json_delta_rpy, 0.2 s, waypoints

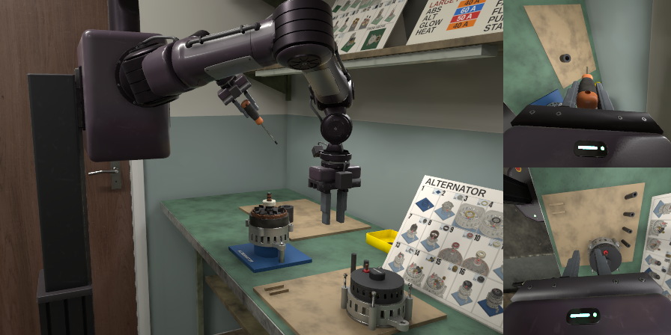R 462 -268 213, 0 1 -100, 100 -2 0, 28. L 513 312 437, 65 -1 -76, 71 -35 61, 31. Base. Camera -93 -1052 494, 40 90 -17, 91 -41 0

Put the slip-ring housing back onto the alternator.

{"right": {"position": {"x": -0.9, "y": -51.3, "z": -11.1}, "rotation": {"roll": -0.3, "pitch": -0.1, "yaw": -10.7}}, "left": {"position": {"x": 0.0, "y": -0.2, "z": 0.0}, "grip": 0.21}, "base": {"forward": -0.1, "left": -0.2, "turn_left": 0.0}}
